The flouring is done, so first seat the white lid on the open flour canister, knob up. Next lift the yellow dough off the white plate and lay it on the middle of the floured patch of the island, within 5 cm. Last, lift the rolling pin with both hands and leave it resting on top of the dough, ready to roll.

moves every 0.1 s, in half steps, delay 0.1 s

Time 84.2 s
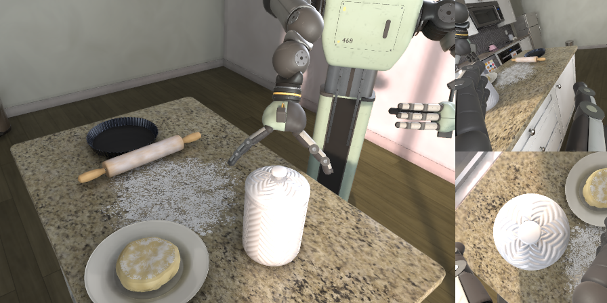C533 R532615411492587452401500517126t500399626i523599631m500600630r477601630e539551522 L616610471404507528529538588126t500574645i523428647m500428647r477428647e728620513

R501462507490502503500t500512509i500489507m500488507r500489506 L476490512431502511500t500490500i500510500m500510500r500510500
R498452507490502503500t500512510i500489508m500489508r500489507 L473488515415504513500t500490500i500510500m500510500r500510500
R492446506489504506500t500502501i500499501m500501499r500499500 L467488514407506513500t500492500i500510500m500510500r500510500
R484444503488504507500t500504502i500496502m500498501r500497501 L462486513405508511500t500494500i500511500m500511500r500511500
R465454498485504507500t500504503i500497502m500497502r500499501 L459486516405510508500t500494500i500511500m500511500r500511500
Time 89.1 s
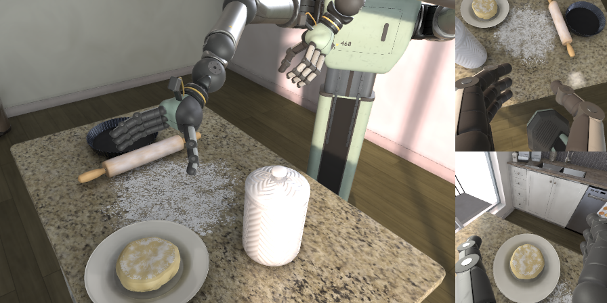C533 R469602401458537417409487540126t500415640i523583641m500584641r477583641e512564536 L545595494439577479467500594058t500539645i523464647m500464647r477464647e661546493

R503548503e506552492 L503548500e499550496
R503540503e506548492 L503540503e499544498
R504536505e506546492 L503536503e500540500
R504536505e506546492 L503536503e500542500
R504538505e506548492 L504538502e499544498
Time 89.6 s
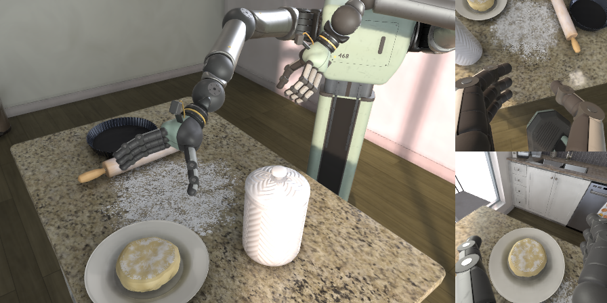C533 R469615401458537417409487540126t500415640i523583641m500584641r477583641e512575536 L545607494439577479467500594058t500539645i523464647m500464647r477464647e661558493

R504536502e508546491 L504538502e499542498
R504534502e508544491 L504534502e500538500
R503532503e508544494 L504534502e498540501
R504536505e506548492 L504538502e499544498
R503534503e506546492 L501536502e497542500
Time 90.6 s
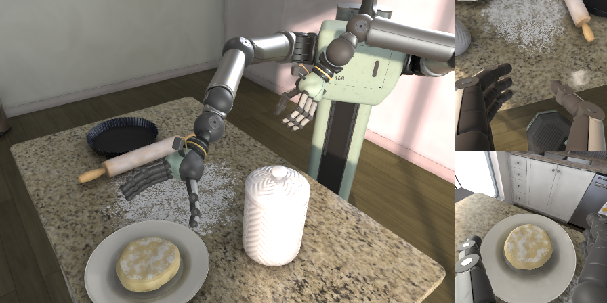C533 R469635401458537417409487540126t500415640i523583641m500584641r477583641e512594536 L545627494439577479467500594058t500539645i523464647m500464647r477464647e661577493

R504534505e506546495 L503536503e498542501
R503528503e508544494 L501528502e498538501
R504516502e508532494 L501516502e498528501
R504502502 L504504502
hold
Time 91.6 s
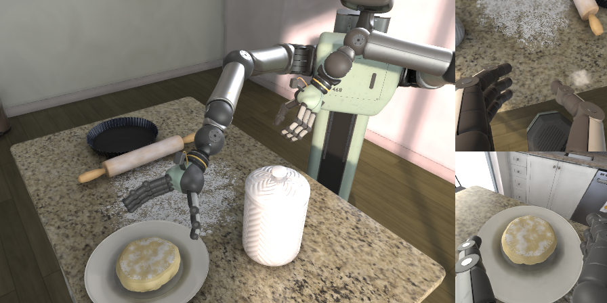C533 R469643401458537417409487540126t500415640i523583641m500584641r477583641e511604537 L545636494439577479467500594058t500539645i523464647m500464647r477464647e661586493

R509556521
R509562521
R508554516
R509536511
R506518508
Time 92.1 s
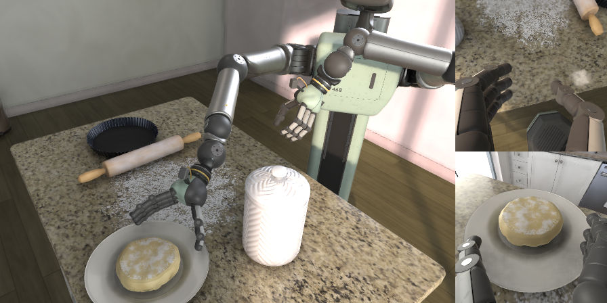C533 R471658405459537417409488539126t500415640i523583641m500584641r477583641e507609540 L545636494439577479467500594058t500539645i523464647m500464647r477464647e661586493

R504502505
hold
Rt500499499
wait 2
R504502505
R505504506t500498500
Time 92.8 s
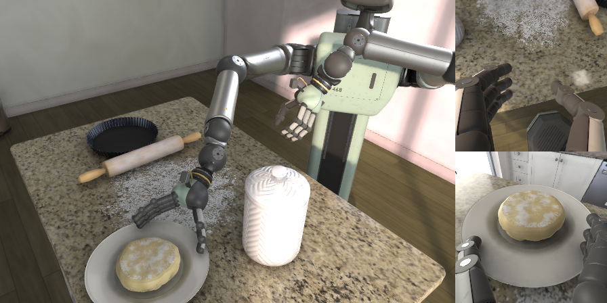C533 R472660406459537416409489539126t500416639i523583641m500584641r477583641e507609540 L546636494439577479467500594058t500539645i523464647m500464647r477464647e661586493

R510504518
R517504530t500498499
R521504535
R520500533
R512484521r500501499
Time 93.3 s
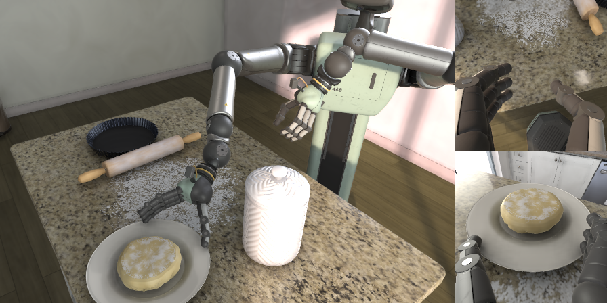C533 R475659412459537416409489539126t500415639i523583641m500584641r477583642e502606546 L546636494439577479467500594058t500539645i523464647m500464647r477464647e661586493

R503462503t500499499r500501499
R488452476
R479460453t500501500
R477476447t500501501r500499501
R480486457
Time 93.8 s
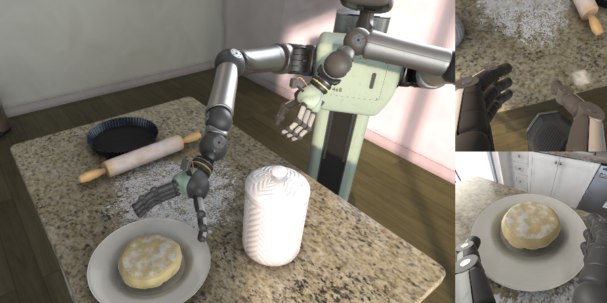C533 R471651404460538417409488539126t500415639i523583641m500584641r477583641e508606539 L546636494439577479467500594058t500539645i523464647m500464647r477464647e661586493

R491490479
hold
hold
hold
R504502505510500497500t500502501i500498501m500498501r500498501
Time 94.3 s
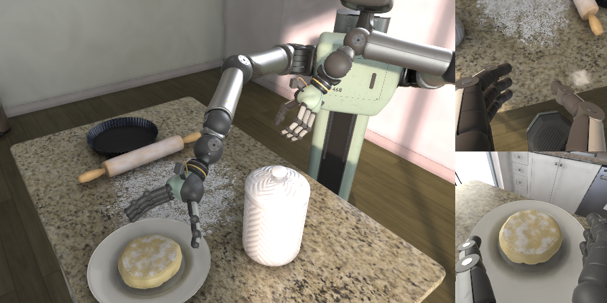C533 R469650401459537417409488539126t500415640i523583641m500584641r477583642e511607536 L545636494439577479467500594058t500539645i523464647m500464647r477464647e661586493

R506508508521500491500t500504502r500499501
R507508512528500487500t500507503i500496501m500497501r500497501
R507514515531500484500t500501500i500499500m500501500r500499500 L503498503
R507518515527500485500t500502502i500499501m500499501r500498501e590544436
R507520515521500488500t500505503i500498502m500497502r500497502e588564443
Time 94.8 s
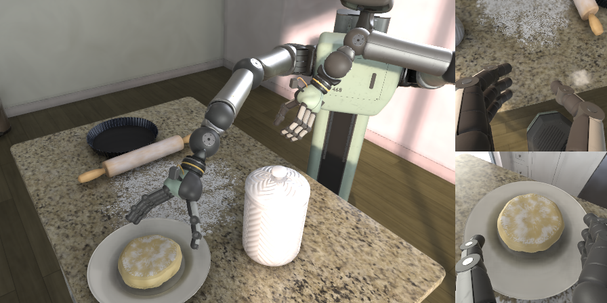C533 R470654403465559427407489536126t500419641i523580642m500582642r477580643e520608529 L545636494439577479467500594058t500539645i523464647m500464647r477464647e661586493

R513516513515500493500t500512505i500494503m500493503r500494503e556552464
R513516510509500498500t500498498i500501500m500499500r500501499e514522491
R503522510t500494497m500502499e494514499
R500514510e498514501
Ri500501499
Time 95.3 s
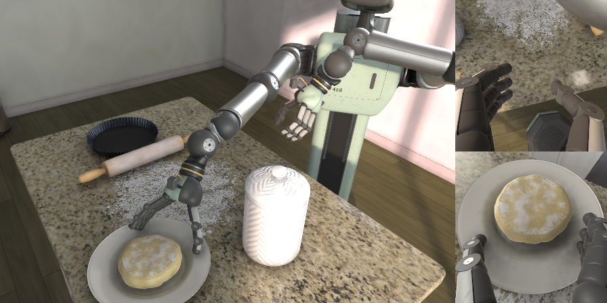C533 R470660404468567433407491536126t500420642i523581643m500580643r477580643e531617522 L545636494439577479467500594058t500539645i523464647m500464647r477464647e661586493

R508506506t500496498r500501500
Rt500496498
Rt500496498
hold
R506506508t500497498
R506508508
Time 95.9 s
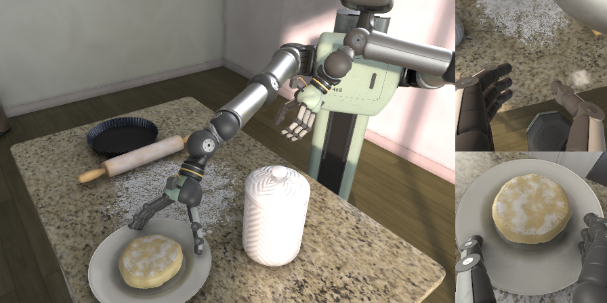C533 R471660404468567433407491536126t500417641i523581643m500581643r477581643e531617522 L545636494439577479467500594058t500539645i523464647m500464647r477464647e661586493

R503516513501500502500e484486508
R507516520e463462521
R514516530t500499499e449460532
R520516533e444468536
R518512532
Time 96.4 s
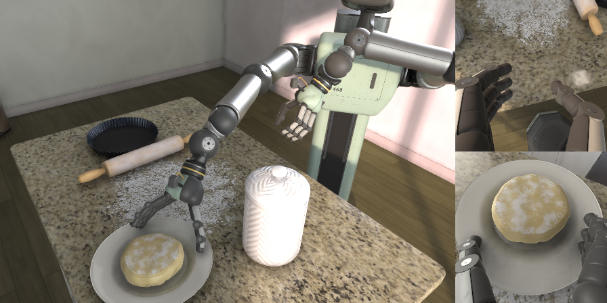C533 R472660406467566432407491536126t500416640i523581643m500581643r477581642e524610527 L546636494439577479467500594058t500539645i523464647m500464647r477464647e661586493

R516512528t500502501m500499500
R514512523t500507504i500497502m500497502r500496502
Rt500512506i500494503m500494503r500493503
R505512509504498502500t500514506i500493503m500493503r500492504
Rt500511505i500496501m500496501r500493503
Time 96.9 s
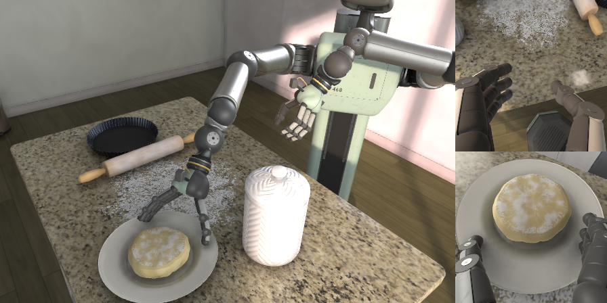C533 R474660411467566432407491536126t500418641i523578644m500578644r477582642e515604534 L546636494439577479467500594058t500539645i523464647m500464647r477464647e661586493

Rt500506503i500500499m500500499r500496502
R500502503t500501501i500503499m500504499r500498501
R500484503t500499500i500504499m500504499r500499500
R497466497497500505500t500499499i500504499m500503499
R493452485486500509500t500498499m500502499r500501499
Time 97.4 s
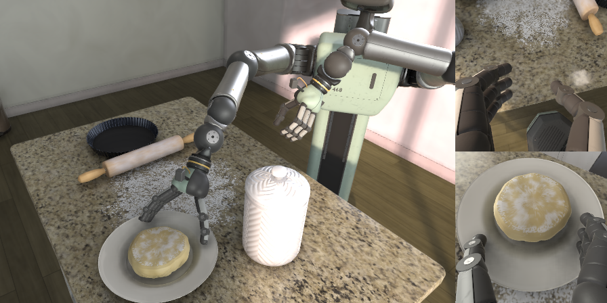C533 R474659412468567433407491535126t500422643i523577644m500578644r477578644e515603534 L545636494439577479467500594058t500539645i523464647m500464647r477464647e661586493

R490458475479500512500r500502499
R488476466473500515500t500497498i500502499m500503499r500503499
R486488467470500514500t500496497i500503498m500503498r500504498
R488492473473500512500t500495497i500504498m500503498
R493492485482500510500t500496498
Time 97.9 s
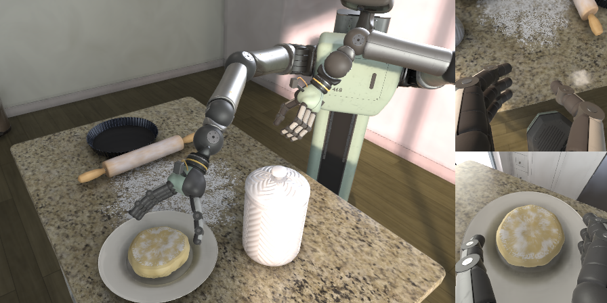C533 R470651403461547421408489538126t500419641i523581643m500581643r477581642e513606535 L545636494439577479467500594058t500539645i523464647m500464647r477464647e661586493

R499492496
hold
L504498502
hold
hold
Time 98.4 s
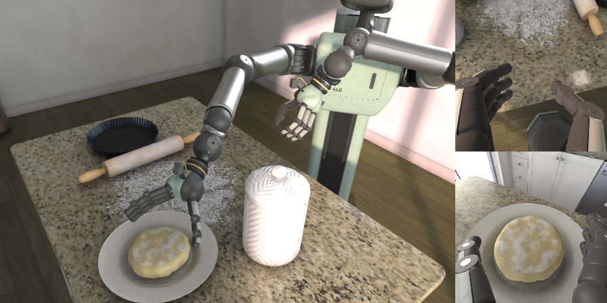C533 R469650401460542418408488538126t500415639i523583642m500583641r477583641e512607535 L546636494439577479467500594058t500539645i523464647m500464647r477464647e661586493

hold
R501498502
hold
R504498502
hold
hold
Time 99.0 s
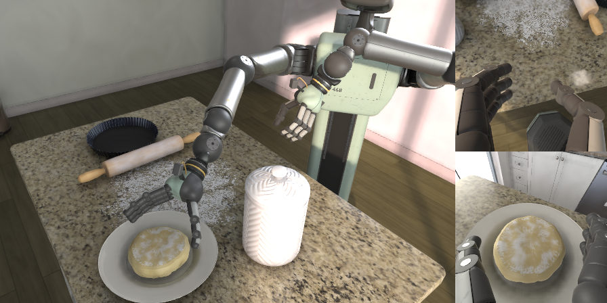C533 R469651401460542418408488538126t500415639i523583642m500583641r477583641e513607535 L545636494439577479467500594058t500539645i523464647m500464647r477464647e661586493

R495500488
R490506475
R492526475
R497540487500500500500t500503502i500497501m500499501r500499501
R502538499m500499500r500499500
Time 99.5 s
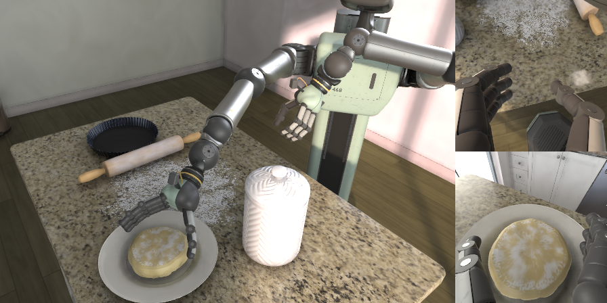C533 R467656395461542418408488538126t500416640i523582642m500583642r477583641e524618526 L546636493439577479467500594058t500539645i523464647m500464647r477464647e661586493

R504526505500500500500t500507503i500495502m500497501r500497501
R504512507t500503502i500497502m500497502r500497502
R506502508501500502500t500505503i500494503m500495503r500495503e509510495
Rt500507503i500492503m500492504r500492504e494494505
R503498510t500509502i500496502m500490503r500490503e496498501
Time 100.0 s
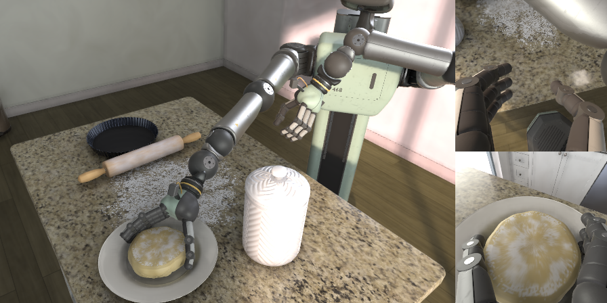C533 R467660395461543419408488538126t500422643i523575645m500577645r477578644e528623524 L546636494439577479467500594058t500539645i523464647m500464647r477464647e661586493

R505500509t500502501i500498501m500497502e503508497
R504500507500500503500t500502501i500496501m500498501r500498502e504510499
Rt500503501m500498500r500497501e503508497
R506498508t500502501i500495501m500493501r500493502
Rt500511505i500491502m500489502r500486503
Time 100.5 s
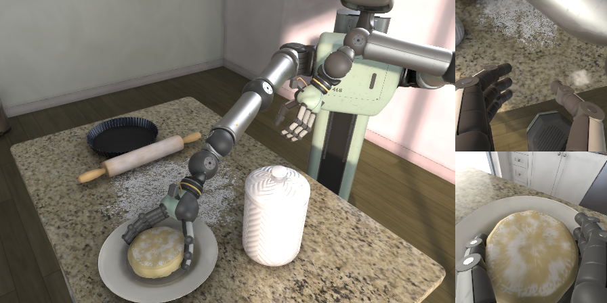C533 R467661395460542419408487538126t500426645i523570647m500571647r477573646e528623524 L546636494439577479467500594058t500539645i523464647m500464647r477464647e661586493

Rt500516506i500489502m500487502r500484503
R505498506500498500500t500514505m500491501r500487502
Rt500509503i500496500r500491501
Rt500503501i500500499m500498500r500494500
Rt500499500i500502499m500500499r500497500
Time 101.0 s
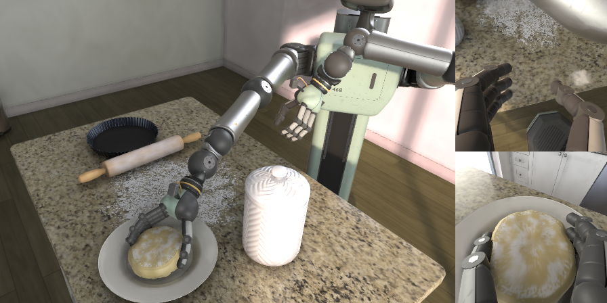C533 R467660395461542418408487537109t500434648i523559648m500560648r477562647e527622524 L546636494439577479467500594058t500539645i523464647m500464647r477464647e661586493

Rt500501500m500499500r500496500
R506502508t500509501i500497500m500495500r500492501
R506504508501500502500t500513502i500495500m500493501r500490501
R505506506t500513502i500494501m500492501r500489502
R505508506501498504500t500513501i500494500m500491501r500489501
R506508508502498506500t500512500i500494500m500491500r500488501e503510497
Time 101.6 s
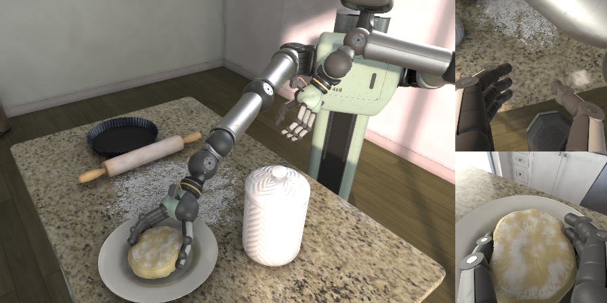C533 R467661395461542418408486537101t500439649i523555648m500558648r477559647e528624524 L546636494439577479467500594058t500539645i523464647m500464647r477464647e661586493

R504508507503498503500t500511500m500491500e507514496
R505510506503498503500t500511499i500495499m500491500r500488500e509516495
R506508508504498505500t500512499i500495499m500490500r500487500e507512499
R506508508503498503500t500512499i500494499m500490500r500486500e506512498
R504508507503498503500t500513498i500494499m500489499r500486500
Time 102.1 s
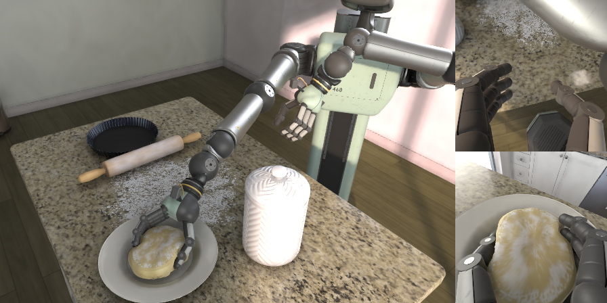C533 R467662395460542418408482535086t500447647i523547647m500551647r477553646e529625523 L546636494439577479467500594058t500539645i523464647m500464647r477464647e661586493

R505508509502498506500t500513499i500494500m500488500r500485500
R506508508502498506500t500513499i500494500m500488500r500485500
R505508509503498503500t500513499i500494500m500488500r500484500
R504508507503496503500t500513498i500494499m500488499r500484499
R505508506504496505500t500514498i500494499m500488499r500484499
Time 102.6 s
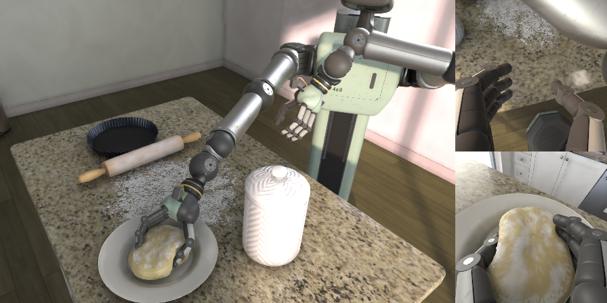C533 R467662395461542418408478533071t500454646i523538647m500543647r477545646e529625523 L546636494439577479467500594058t500539645i523464647m500464647r477464647e661586493

R506508508504498505500t500514498i500494499m500488499r500485499
R506508508504498505500t500515498i500493500m500487499r500483499
Rt500515498i500494500m500486499r500483499
Rt500515498i500494500m500486499r500483499
R506508508501498502500t500515497i500494499m500486498r500483498
